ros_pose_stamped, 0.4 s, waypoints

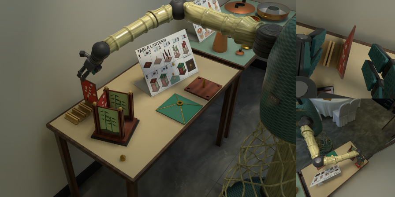R 794 -728 253, 28 -50 -82, -87 -50 1, 70. Base. Camera 1037 708 1222, -30 -72 -63, -92 39 -1
pose: {position: {x: 0.7943, y: -0.7280, z: 0.2526}, orientation: {x: 0.825, y: -0.478, z: 0.259, w: 0.154}}
gripper: {position: 0.0702}
base: {forward: 0.0000, left: 0.0000, turn_left: 0.000}

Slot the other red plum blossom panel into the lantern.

pose: {position: {x: 0.7870, y: -0.7433, z: 0.2044}, orientation: {x: 0.846, y: -0.491, z: 0.173, w: 0.118}}
gripper: {position: 0.0286}
